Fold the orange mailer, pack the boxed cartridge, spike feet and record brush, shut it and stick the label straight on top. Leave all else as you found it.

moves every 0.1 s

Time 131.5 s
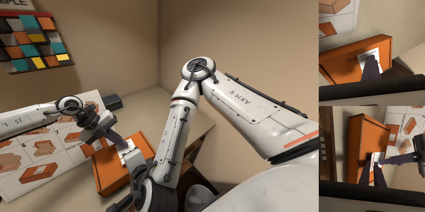C538 R470607304458567562463425555014e528529324 L462609319550587503574456551000e392537253

hold
R501499499499500499500 L500503499
R504499494496500498500 L502497496
R508498489494500496500 L505491492
R510495486492500494500 L511493484
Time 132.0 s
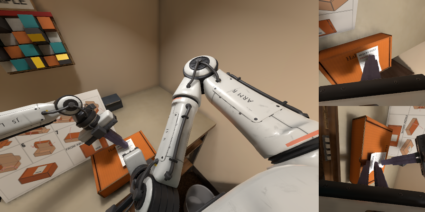C538 R472606301460571558460430559014e529528324 L463607317549587502574456551000e391535252

R510490487489500492516 L514501480
R510476495487500491500 L510508486
R512462504487500491540 L503510495
R520464517488500492540 L500506499
R529474529490500493524 L500502499
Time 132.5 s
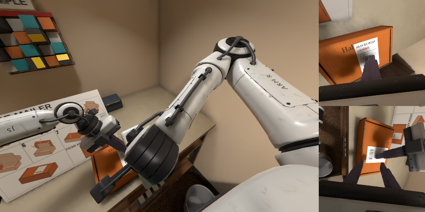C538 R479593302473587540450451572064e550517327 L467609312550587503574456551000e390536251

R533480535492500495500 L503496495
R534481536494500496500 L507490490e498490497
R534480536494500495500 L512493482e498489497
R534481536494500495500 L515502477
R534481536495500495500 L510508485
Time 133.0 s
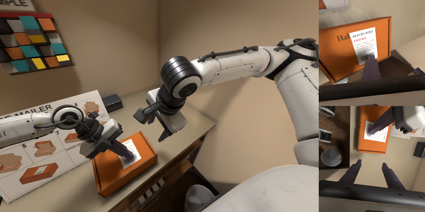C538 R498582321480594527447467578070e583519322 L472608304549587503574456551000e388533249

R532482534495500496500 L503510495
R520489521497500497500
L500503500
hold
hold
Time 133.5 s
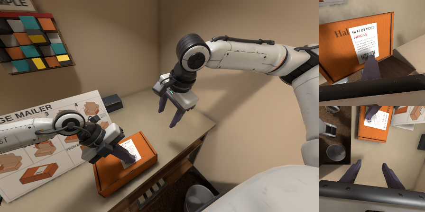C538 R507577330484596522445473579070e592521318 L473610303550587503574456551000e388534249

hold
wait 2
R500500501
R500500502
hold
hold
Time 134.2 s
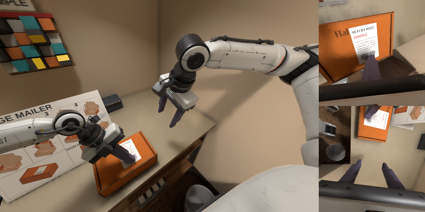C538 R507577330484596523445472579070e592521318 L473610303550587503574456551000e388534249

hold
L495484496
L488466492500500501540
L479462487502499504540
L473467483503498508540e488471474
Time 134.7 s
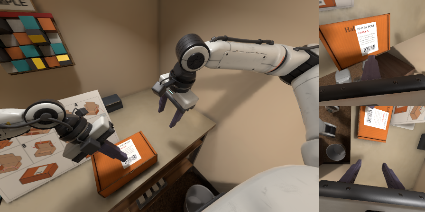C538 R507577330484596523445472579070e592521318 L468599300547588504575458551000e384528243

L470471481502497510540e489472472
Re500497499 L468472481502497510540e490475470
L467472481502497509540
L467472480502497510531
L468472480502497510500
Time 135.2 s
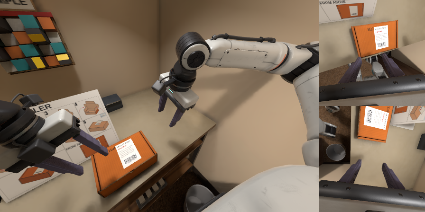C538 R507576330484596523445472579070e592519318 L448581288528595513579470554070e379514226

L470474481502498509500
L481484488501499506500
hold
hold
hold
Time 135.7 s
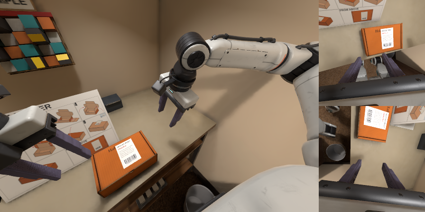C538 R507576330484596523445472579070e592519318 L442575284521597515580474555070e377512218

L500500500
hold
hold
hold
hold
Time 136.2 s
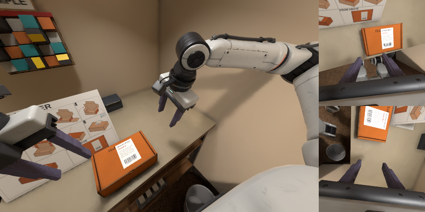C538 R507576330484596523445472579070e592519318 L442575284521597514580474555070e377511219

hold
hold
hold
hold
hold
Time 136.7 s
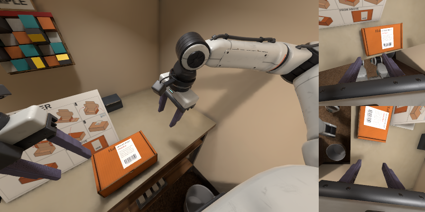C538 R507576330484596523445472579070e592519318 L442575284521597514580474555070e377511219

done
